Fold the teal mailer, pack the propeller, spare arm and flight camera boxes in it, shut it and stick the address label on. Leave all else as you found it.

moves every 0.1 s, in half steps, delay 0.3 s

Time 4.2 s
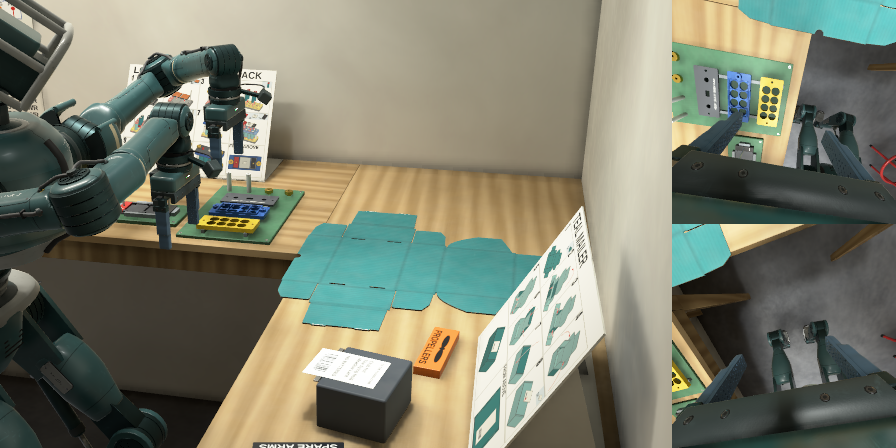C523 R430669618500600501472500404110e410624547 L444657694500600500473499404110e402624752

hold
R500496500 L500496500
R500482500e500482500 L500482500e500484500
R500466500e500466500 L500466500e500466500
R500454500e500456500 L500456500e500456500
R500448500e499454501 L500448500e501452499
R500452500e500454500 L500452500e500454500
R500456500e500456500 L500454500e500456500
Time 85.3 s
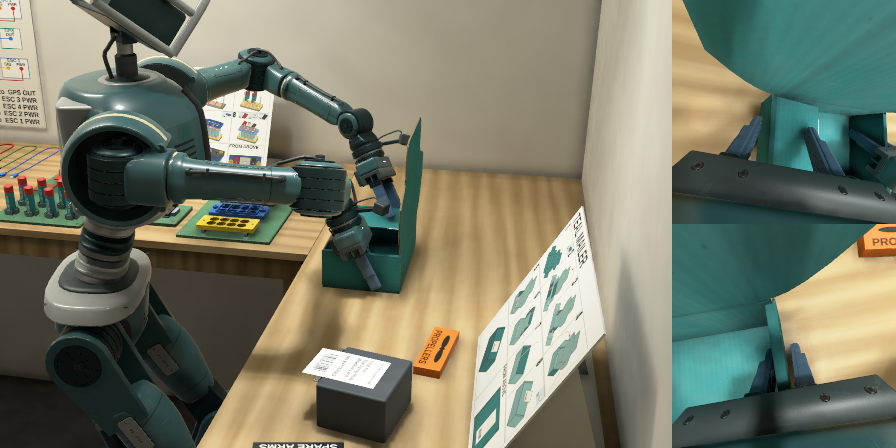C523 R523701628544588483481490402020e495627567 L535687682542583465468477408053e458620748

L501538510527484497490e531500477
L504536513520486498490
L505532512511492500490
L505532512500500503490
L503530506493506504491
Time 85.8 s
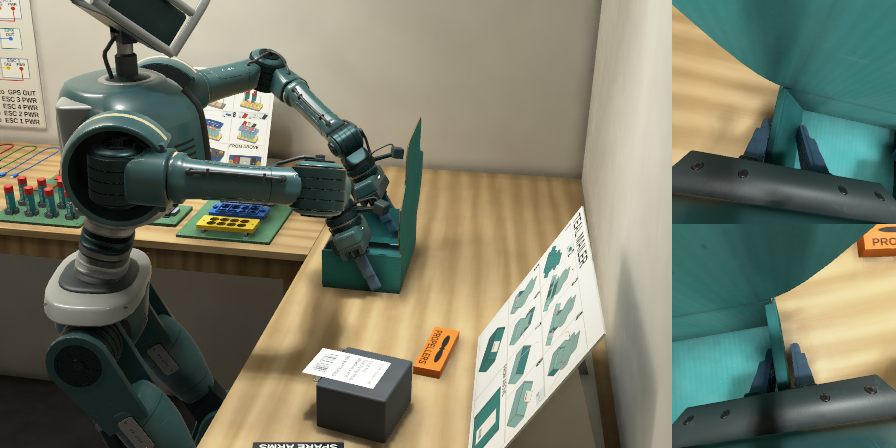C523 R523701628544588483481490402020e495627567 L536693685551586493481503402034e464620744

L504518504494504503500
L504510502497500503489
L504506502
L503502497500500503493
L502502496501500501495
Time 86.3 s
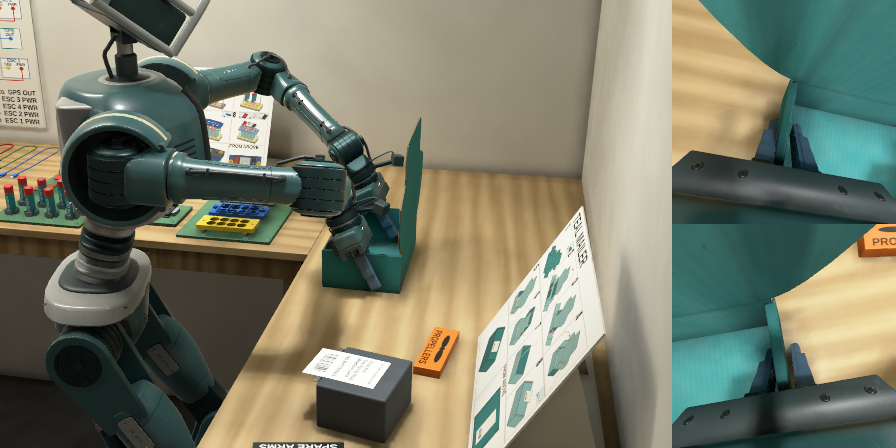C523 R523701628544588483481490402020e495627567 L536697687550586490480500402013e463622745

L503500494501500501495
L503500494501500501495
hold
hold
hold
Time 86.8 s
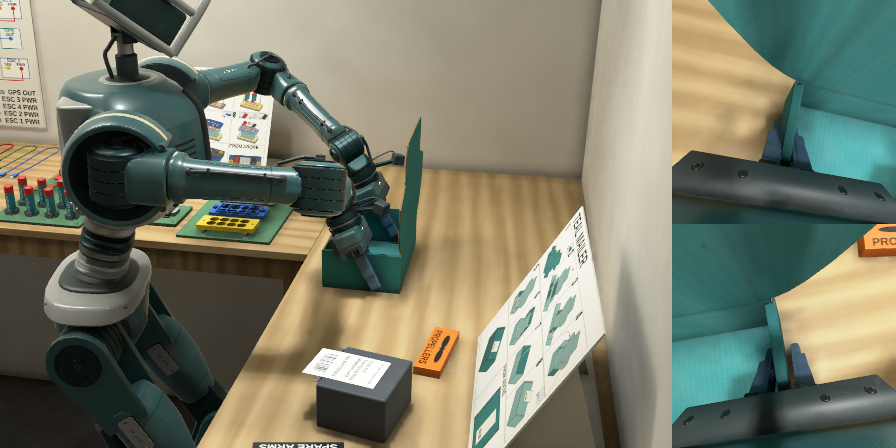C523 R523701628544588483481490402020e495627567 L536697688550586490480500402009e463621745

hold
hold
hold
L503504494499500501507
L502508496
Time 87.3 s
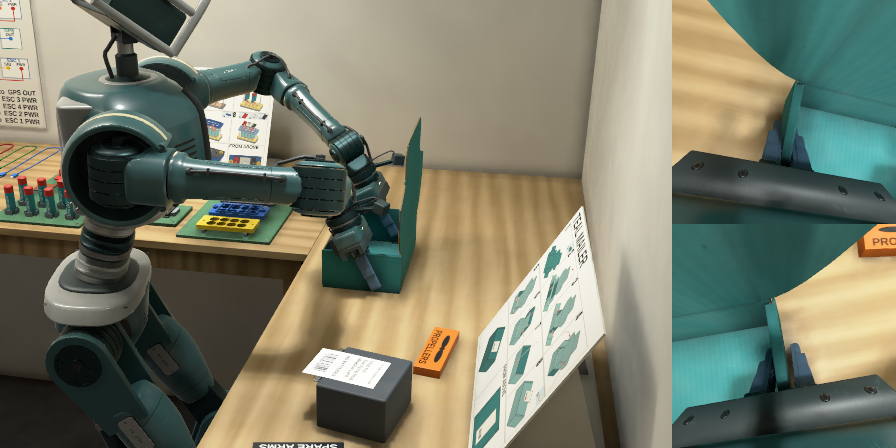C523 R523701628544588483481490402020e495627567 L536697688550586490480501402008e463621745

L503516497500500503507
L501524499
L503532500
L503538503500500503507
L501540501
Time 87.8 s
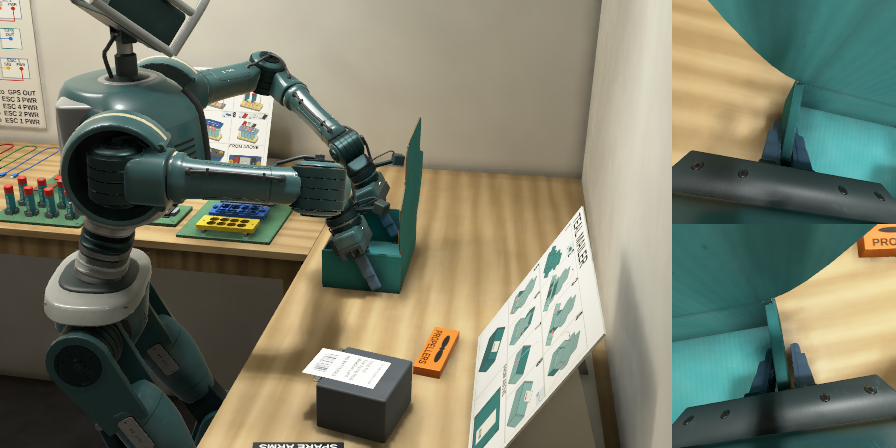C523 R523701628544588483481490402020e495627567 L536697688550586490479500402009e463622745

L503544503
L503546503501500501500
L504546504503502500500
L505542506504500499507
L504542507507500499510
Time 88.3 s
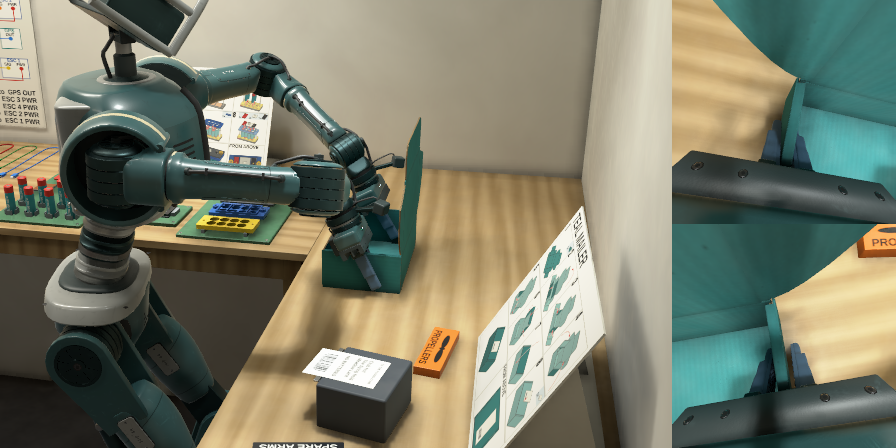C523 R523701628544588482481490402020e495627568 L536699688549587490479501402010e464623744

L505542509511500498503
L507540510513500493500
L507540510513500493500
L508540512513498493503
L508540512513494493500
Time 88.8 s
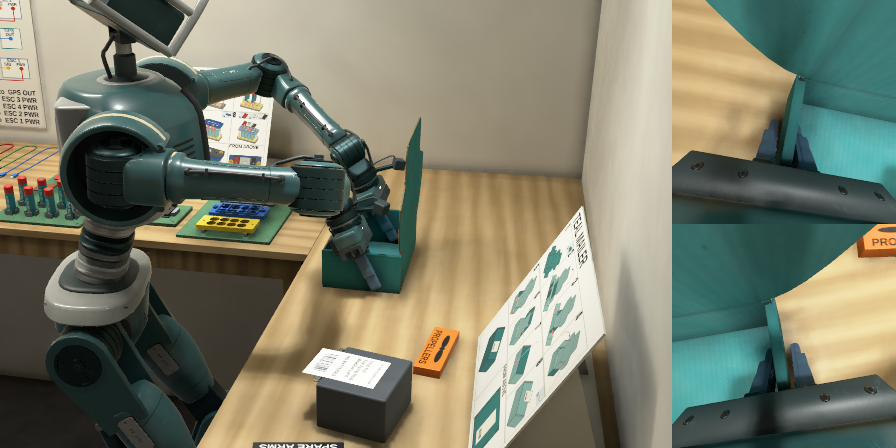C523 R523701628544588482481490402020e495627568 L536699688549587495478506403014e465622743

L508540512
hold
L507540510
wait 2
R509524498500502492503 L505526506497496497503e501504499
R509510498507502490504 L503514497490496498506e494500505
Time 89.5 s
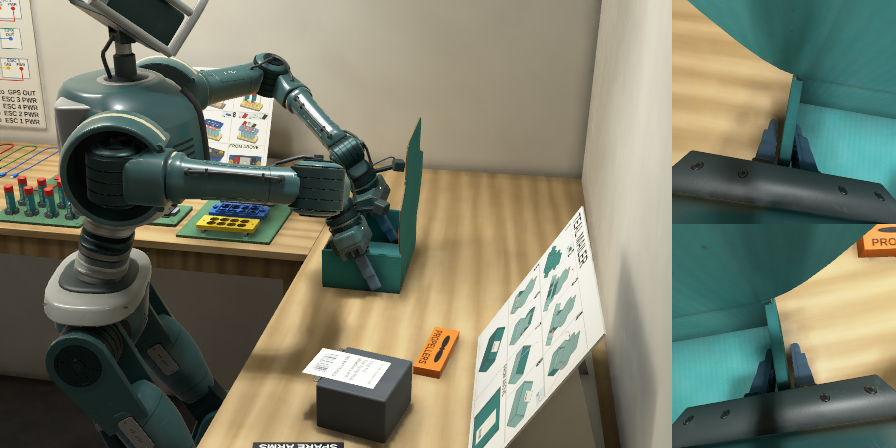C523 R523701628544588482481490402020e495627568 L536699689550587498477511403018e466622743

R505498482509504489500 L502500482487494498500
R500490465510502491500 L497488464486496499500
R495490453507500493500e495480447 L494488452490498498500
R491494449 L490494447
R490500447 L488500446
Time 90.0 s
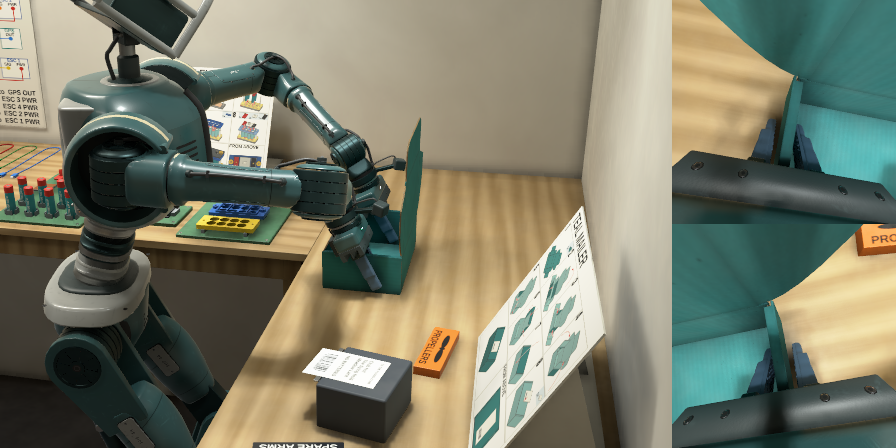C523 R523700625547588489479498402024e495626560 L536698684548587491478501402024e465621743

R488504446 L490502447
R487500444 L487498444
R487492450500500500514 L487492447499500499515
R487470468e491476470 L487470465
R488452490499500499516e496466487 L486450488500500500515e503488497
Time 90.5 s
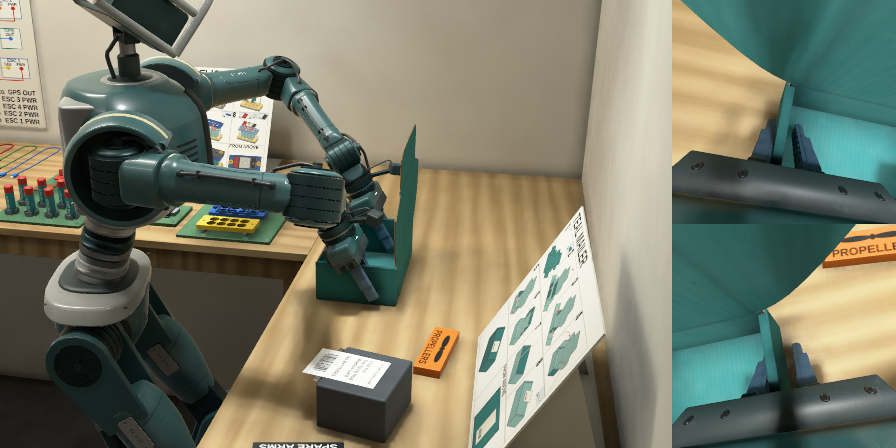C523 R519698609548587490480500402024e492623546 L532696668549587490479500402026e472623737

R489452502e497472497 L489450500e495472507
R491466502e500482500 L490468501e494474503
R497484503 L497482500
hold
R500502500
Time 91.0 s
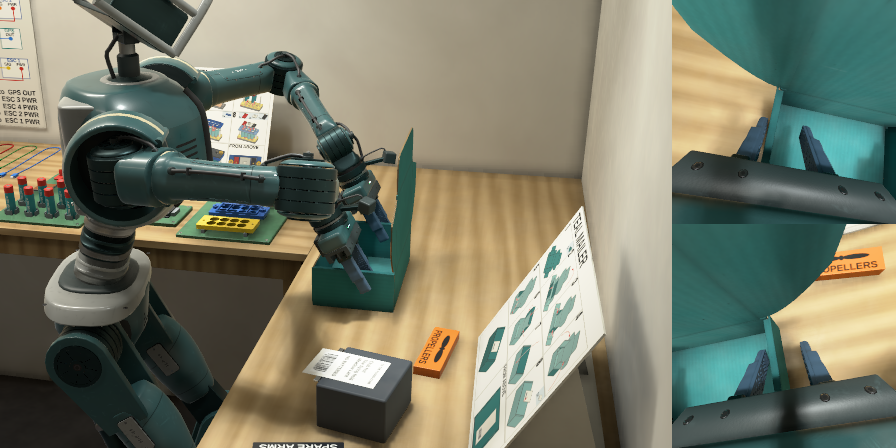C523 R517688607549586490480500402044e491617541 L529686665549586489479500402045e472618736

hold
hold
hold
L497500500
R497500497
L497500500
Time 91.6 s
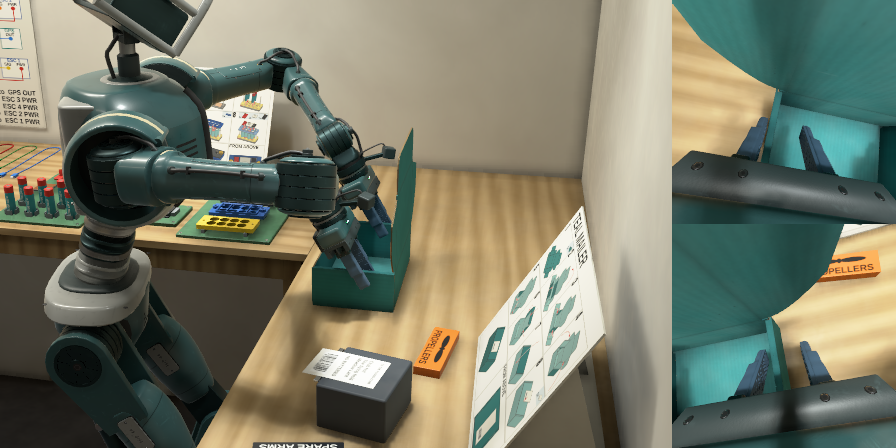C523 R517688607549587490480500402044e491616541 L529686665549587489479500402045e472618736

hold
L500500500
hold
R497494503500500500495 L499494501500500500497
R490476509 L493480510
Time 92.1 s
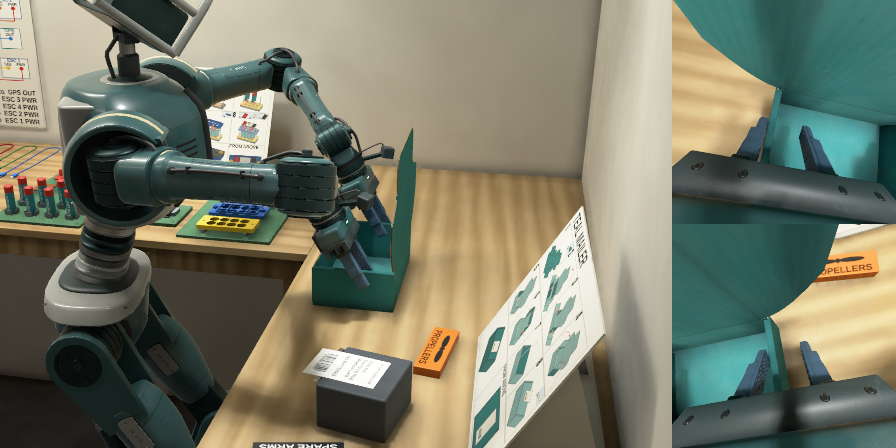C523 R516688607549587490480500402044e491616541 L528686665549587489479500402045e472618737

R482454513500496500496 L486460521501500501497
R473432509497486503500 L480438532503506503500
R469422496494474505504e483448475 L480424540504514504500
R472428482494466508500e471448453 L487426550507522507500
R482440468493464510503 L498434554509528510500
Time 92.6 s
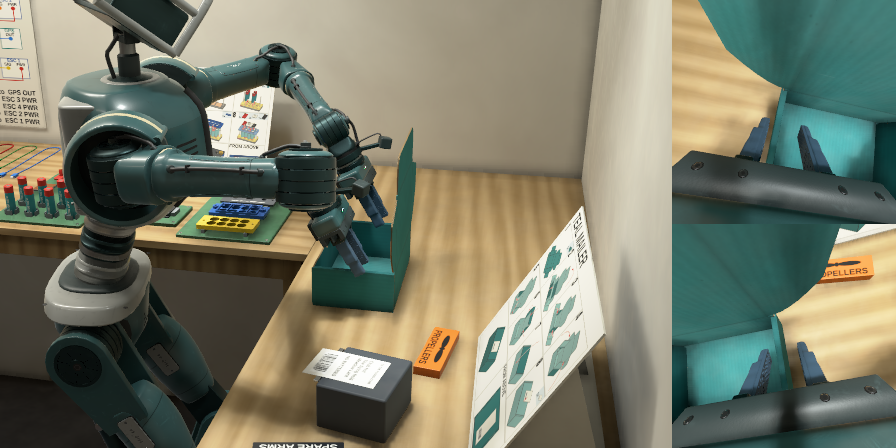C523 R513678609549587491484499401037e490612541 L526677669548587489477500403041e467614741

R492450459493464510500 L507440561509530513500
R501456450491466511503 L513444567509532513500
R511462441490466512500 L513446570511532512500
R524470435491466514504 L509448565512528510500
R539482427491466514500 L505456553510524507500
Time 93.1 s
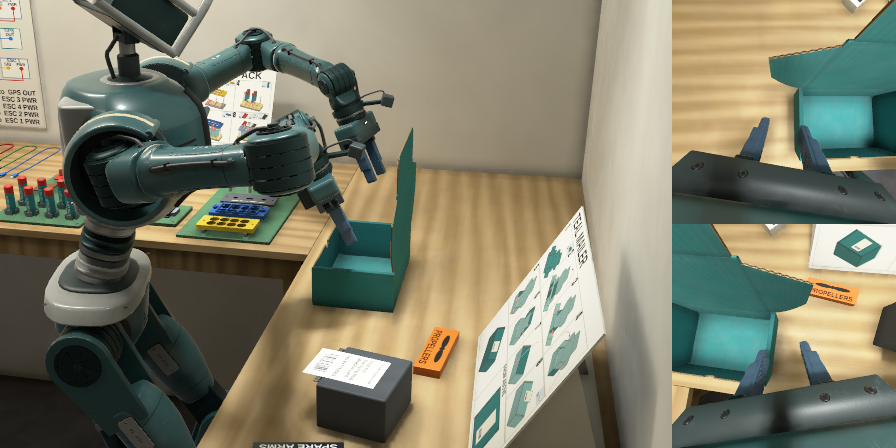C523 R509662600542591500517492402047e480602525 L525659685536592485453503412041e455608749

R548496426489466515503 L501470534505516506500e493488501
R554512429489466515500 L501488516503508503497
R561526433489466515503 L501498504
R563538442489466515500e504516499
R560546453489466515504e516512512
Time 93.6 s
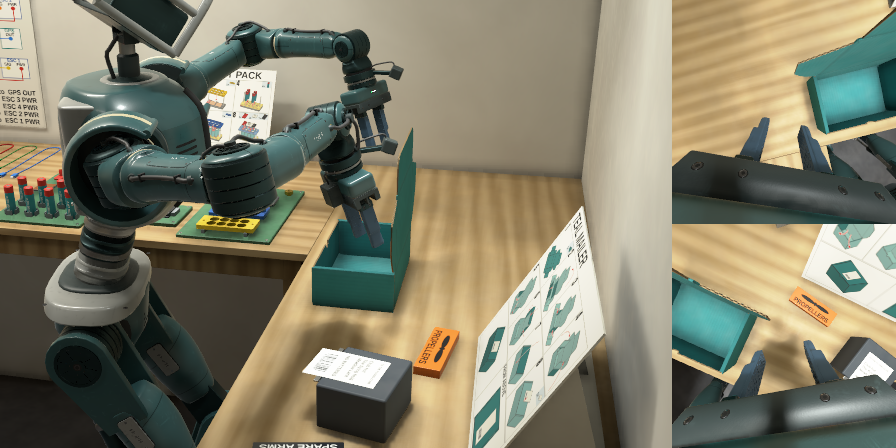C523 R519658581528596504548489413054e469605512 L526649696527595484437505422038e452606750

R557552464491464514500
R552556477492464512503
R547560484494464511500
R541562492494464511503
R538564497494464511500
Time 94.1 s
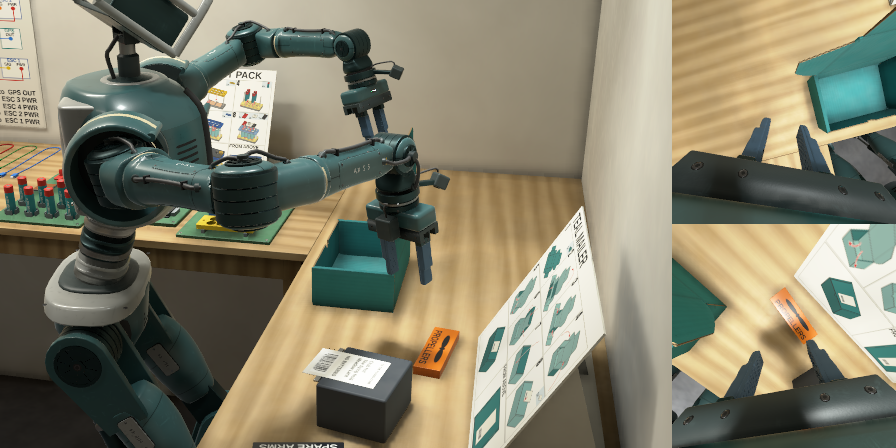C523 R535671569512599503575493434064e474610516 L526649696527595485437505422038e452606750

R534560501495466510500
R525548504495472507500
R517532504498482504500
R507516502499492501500
R503504500500498500503
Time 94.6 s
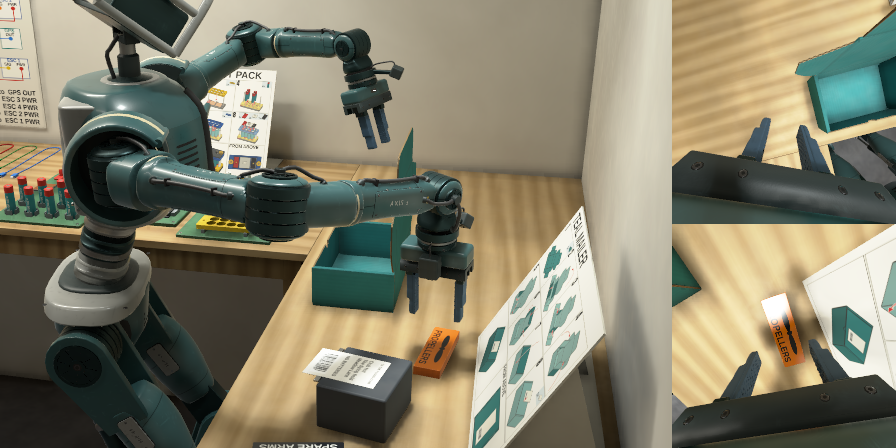C523 R545688568500600500593500462067e483619526 L526649696527595485437505422038e452606750

R500500500
hold
hold
hold
hold
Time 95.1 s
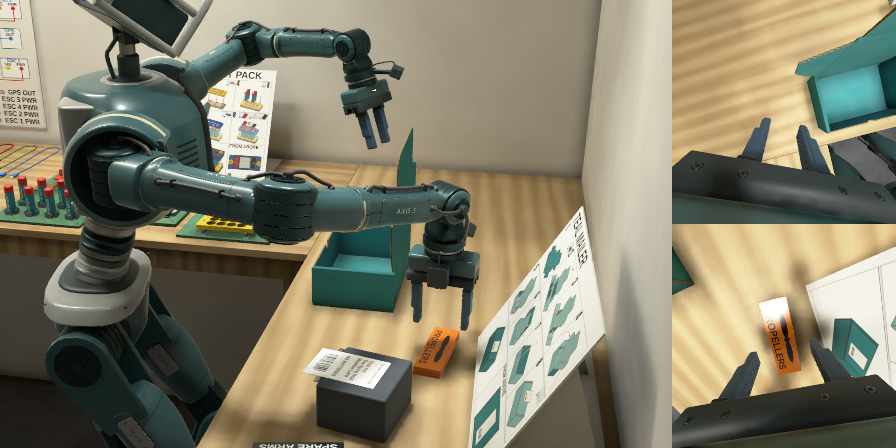C523 R545689568500600500593500464070e484620527 L526649696527595485437505422038e452606750

hold
R500498500 L500498500
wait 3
R499512499e503500503
R497528500500500500497e503504503
R496542501
R496552501
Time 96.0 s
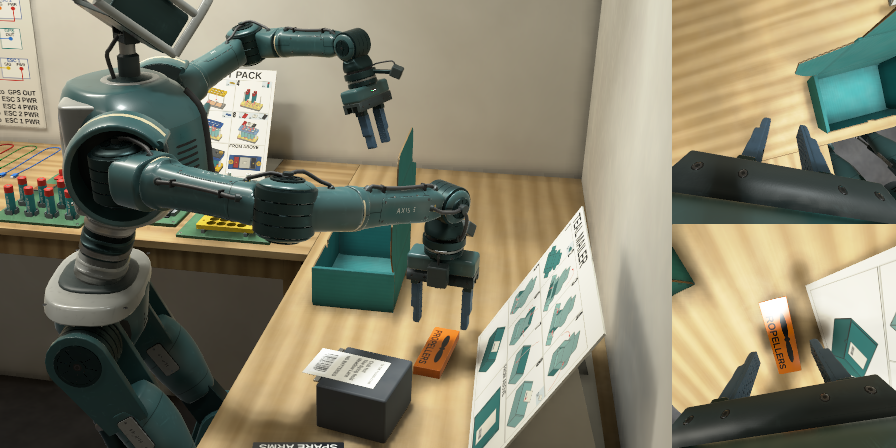C523 R545690568500600500593500464070e484620527 L526649696527595485437505422038e452606750

R497548500
R500538500
R500528500
R500518500500500500497
R500510500
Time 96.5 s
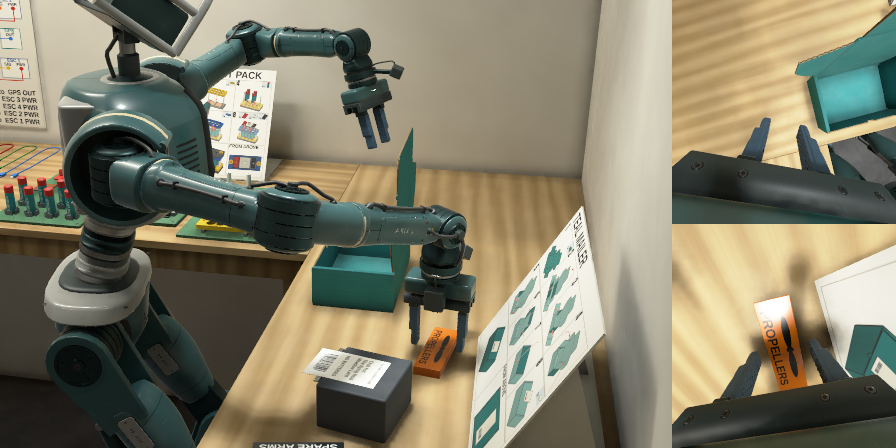C523 R544702568500600500593500464067e484625528 L526649696527595485437505422038e452605750

hold
hold
R500498500500500500497
R500498500500500500496
R500500500500500500497
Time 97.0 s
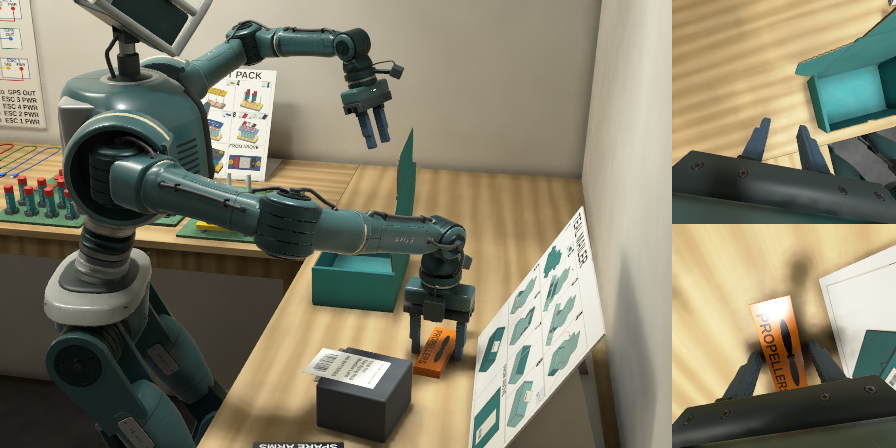C523 R544704568500600500593500464064e485626529 L526649696527595485437505422038e452605750

hold
R500500500500500500497
hold
R500500500500500500497
hold
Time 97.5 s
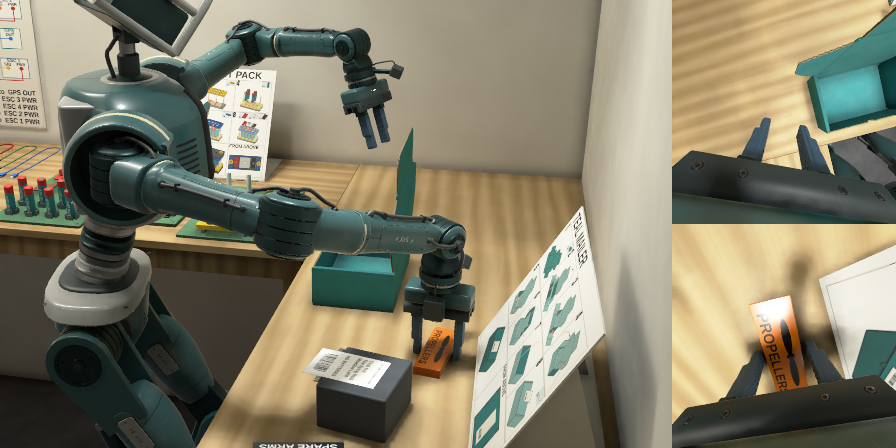C523 R544704568500600500593500464055e485626529 L526649696527595485437505422038e452605750

R500500500500500500497
hold
R500500500500500500497
hold
R500500500500500500497
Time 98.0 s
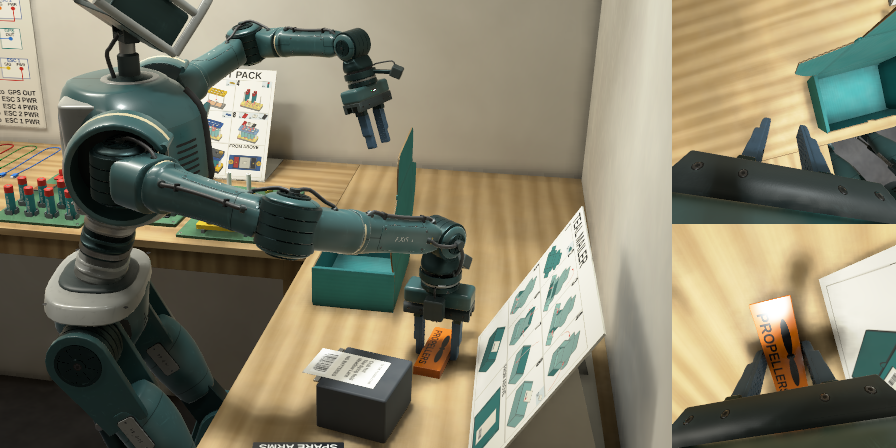C523 R544704568500600500593500464049e485626529 L526649696527595485437505422038e452605750

hold
hold
hold
R500478500
R494454500
R473436503497502500500e488462475
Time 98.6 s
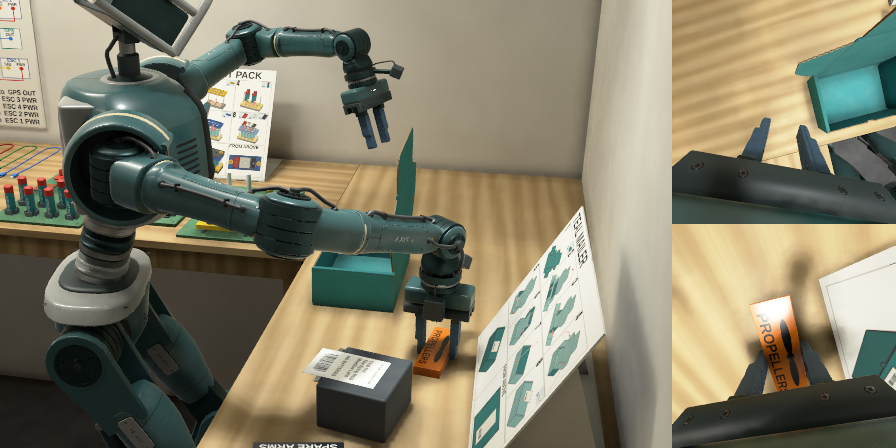C523 R544704568500600500593500464044e485626529 L526649696527595485437505422038e452605750

R446434509496504501500e477458466
R419452512497506503500e472468461
R400472516497508503500e465478456
R396480520496506504500e469484463
R396478525495504507500e476486473
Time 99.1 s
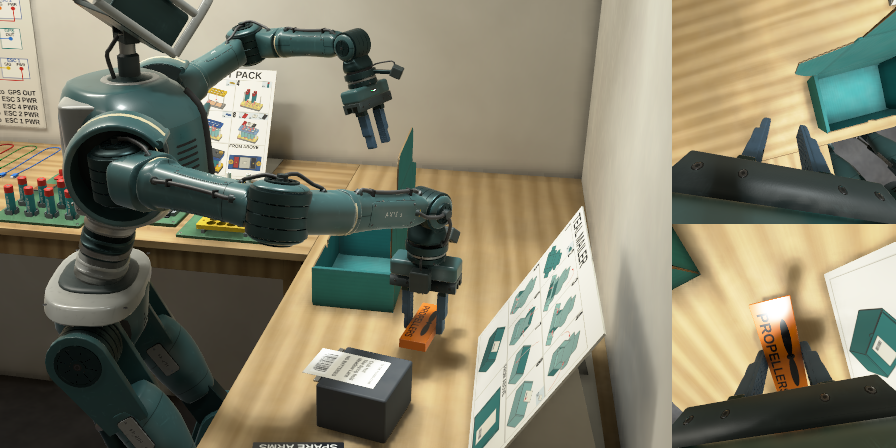C523 R534690570499600498592500462044e480618522 L526649696527595484437505422038e452605750

R398474528495502507500e484480485
R401472534495500507500
R405466544495498510500
R416462556495496510500
R436460569497492508500
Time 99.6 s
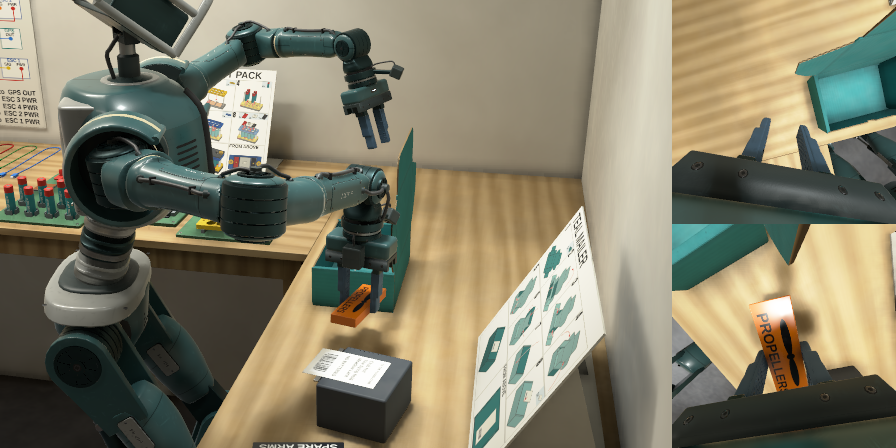C523 R506683577496600494591501459044e474613515 L526649696527595485437505422038e452606750

R458460585498488510500e547472566
R485468596500484508500
R508478601503484503500
R527488603506486500500
R541498601506488497500
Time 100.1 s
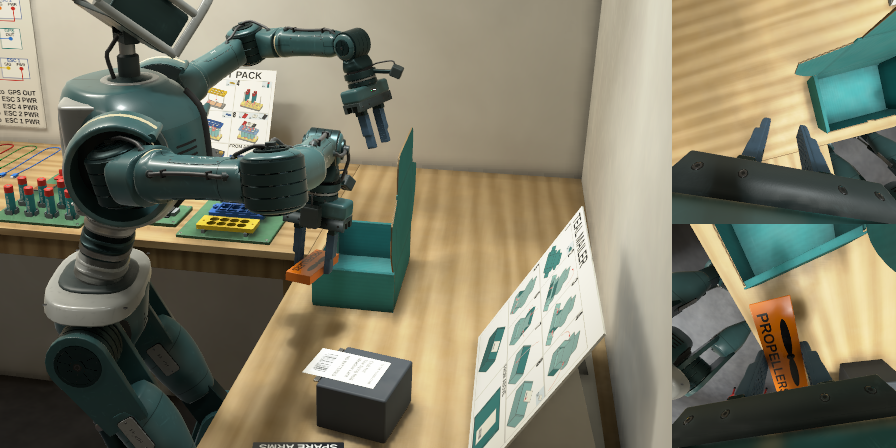C523 R492672600489599490595507468044e484607529 L526649696527595485437505422038e452606750

R548508600506490495500e530502589
R551514594509492492500
R554520594510494491500
R554526589509496489500
R546522571507498490500
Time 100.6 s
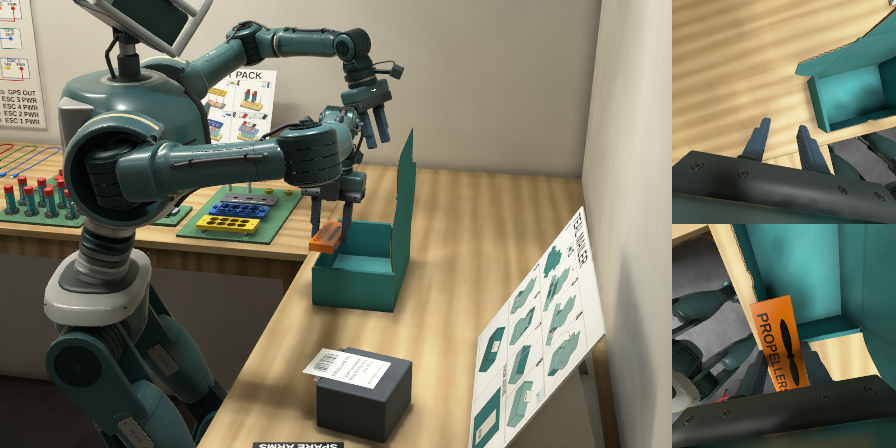C523 R502673624493600494597505477044e493608554 L526649696527595485437505422038e452606750

R535516552506498492500
R519508526
R507504507 L500500500
hold
hold
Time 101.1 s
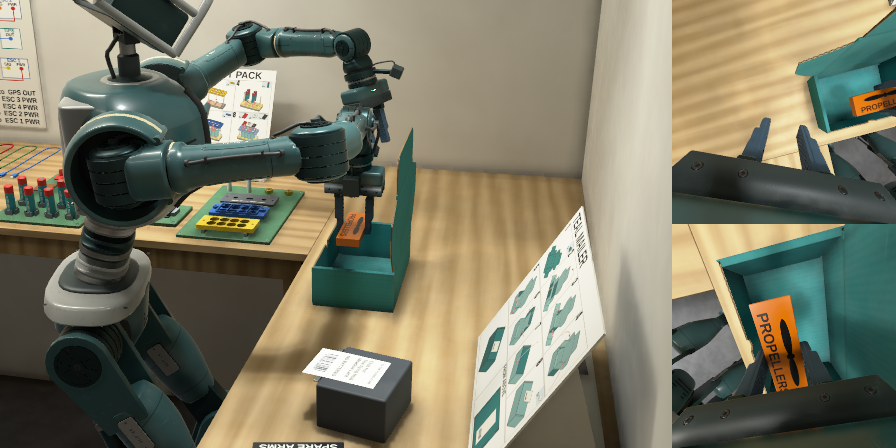C523 R512678641500600499598500480044e495612569 L526649696527595485437505422038e452606750

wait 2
R501514499
R501534499e501514501
R501554499e501522501
R501566499e501530501
R501572499e501536504
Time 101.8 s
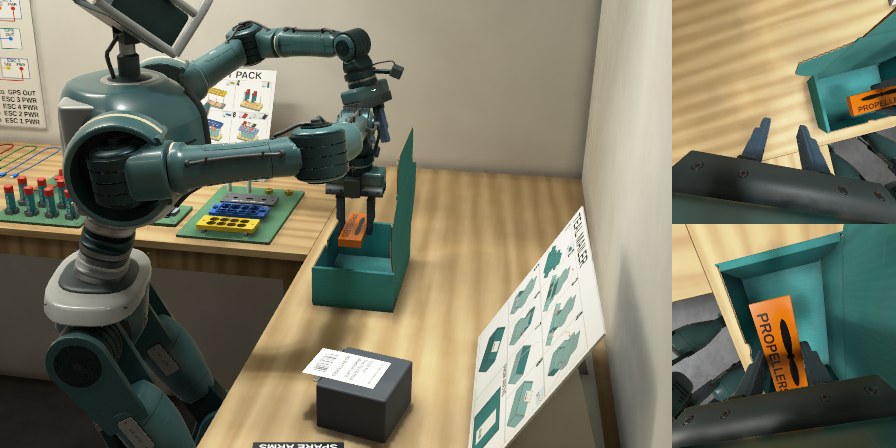C523 R512681641500600500598500480044e495614569 L526649696527595485437505422038e452606750

R500568500e500536508
R499558499
R500542500
R500528500
R500520500500502500500
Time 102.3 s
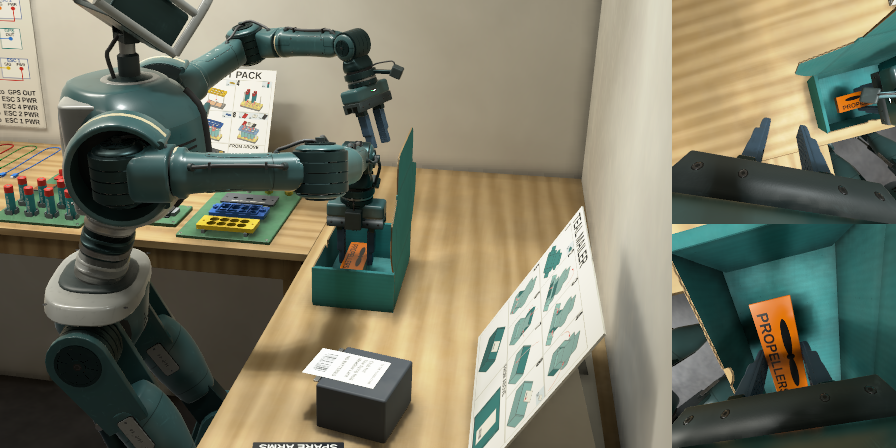C523 R513698640500600499598500480044e496623570 L526649696527595485437505422038e452605750

hold
R500502500500500500517
hold
hold
hold
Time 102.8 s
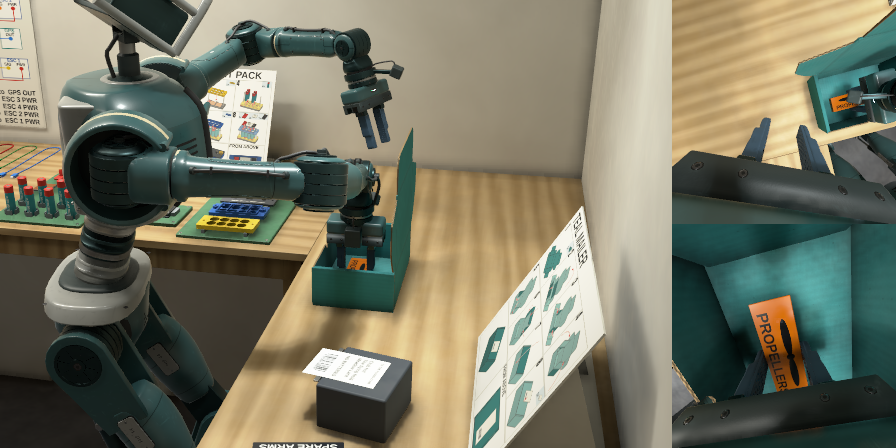C523 R512703640500600499598500479044e495626571 L526649696527595485437505422038e452605750

hold
hold
R500478500
R500450500
R500420500e500454489 Le500502500
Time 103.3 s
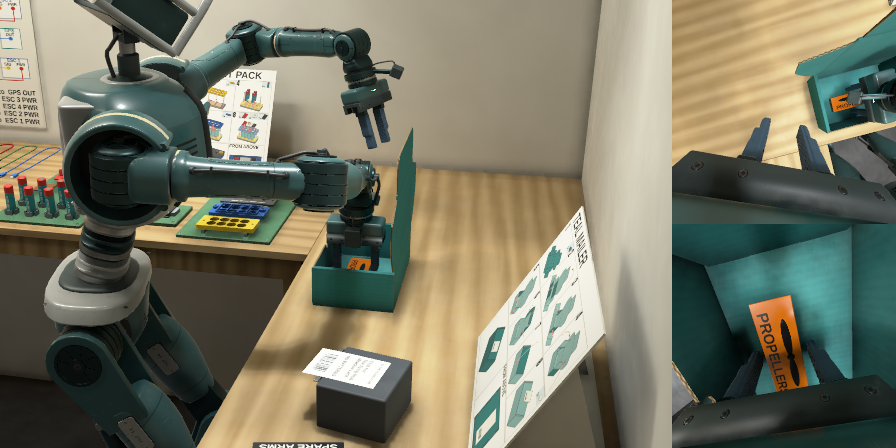C523 R512704640500600499598500480061e495626571 L526649696527595485437505422038e452605750

R497404497e499446484
R490406477501504501500e497446467
R481418452503508500500e493450439
R469450428503512500500e488466419
R461476411504514502503e480482399
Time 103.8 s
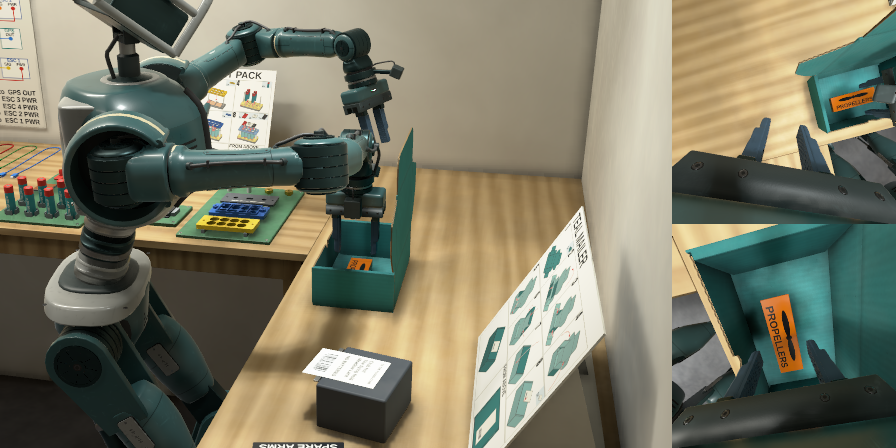C523 R511681637500600501597500478061e495614566 L526649696527595484437505422038e452606750

R459486402504516502500e472490393
R458488401504518502500e463492395
R460488401504518502500e454494393
R465490399504518502500e444498394
R469490398503518500500e435504400
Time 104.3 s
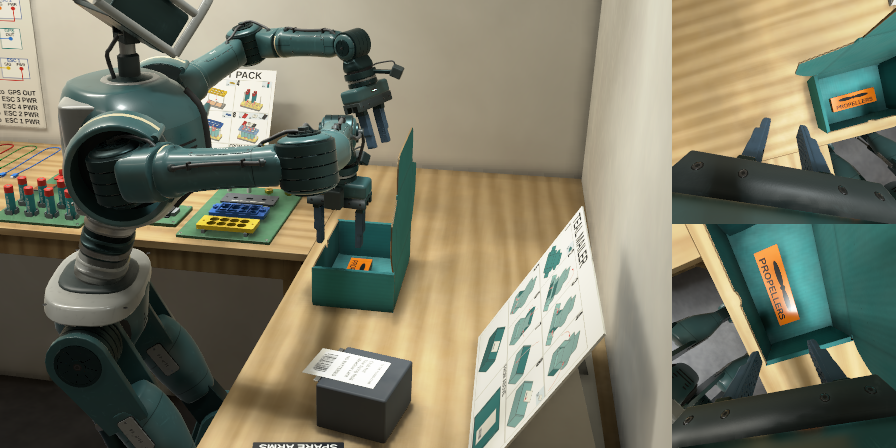C523 R502674615501600504594501465064e489608539 L526649696527595484437505422038e452606750

R469490395503520500500e422506400
R473488397503520500500e411506403
R475490396503520500503e401512409
R478490396504520499500
R480492396503522497500
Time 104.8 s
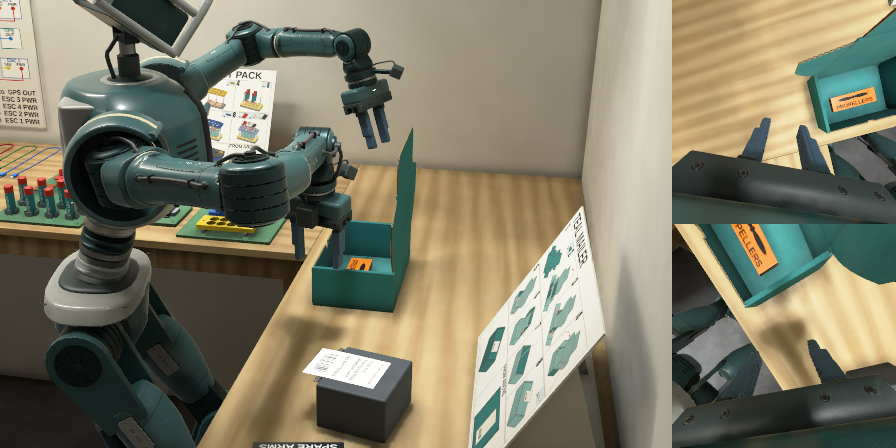C523 R493671587502600508586503449064e469609511 L526649696527595484437505422038e452606750

R483492393501524499500
R485492392503524497500
R490492392502524496500
R493494392502526496503
R496498392502528496500
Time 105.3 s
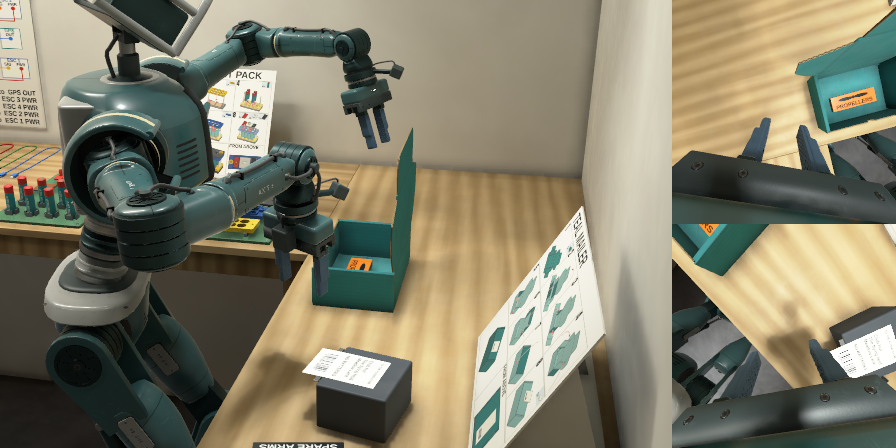C523 R487668559506599512574503433067e437616493 L526649696527595484437505422038e452606750

R499500390503530494500e408530500
R503504391502532493500e422530504
R506508391502534493500e439524507
R509516397502534493500e450518508
R510524404502536490500
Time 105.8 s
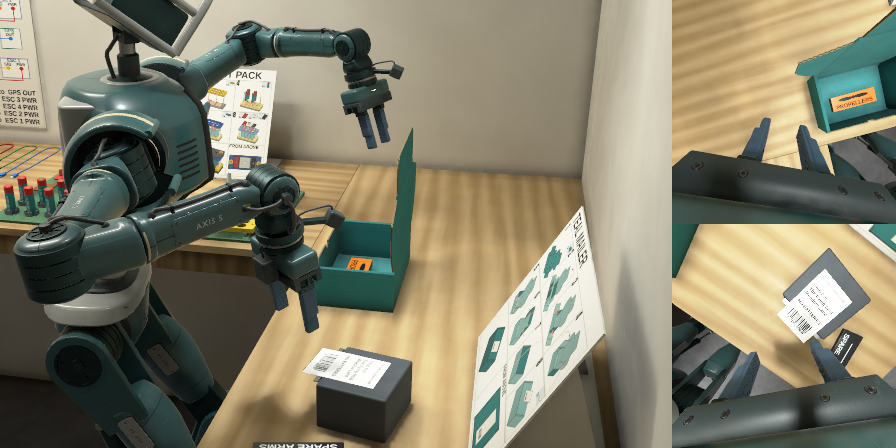C523 R486668529514598512553502415070e411624491 L526649696527595484437505422038e452606750

R512532416500536489503
R512540430499536490500
R508554447500536489500
R505562458500534489500
R503556473500528492500e483510505
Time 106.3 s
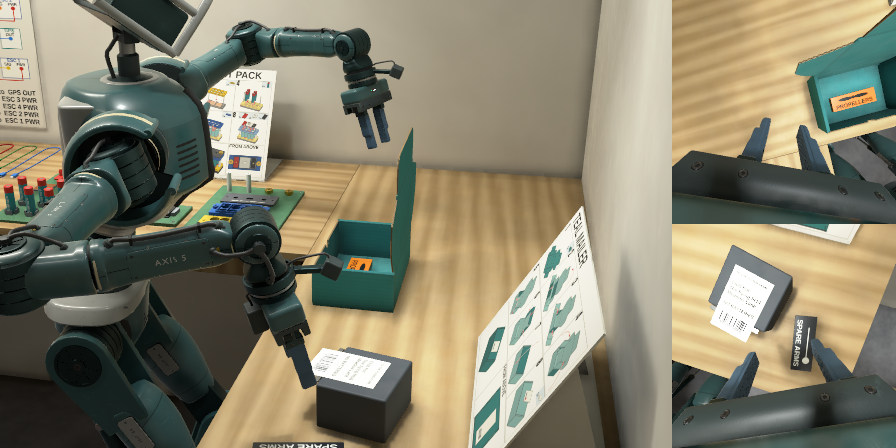C523 R489676505526596507522501403073e400628493 L526649696527595484437505422038e452606750

R501544486500520492500
R499524496
R500506500499502499500
R500500500
R500500500
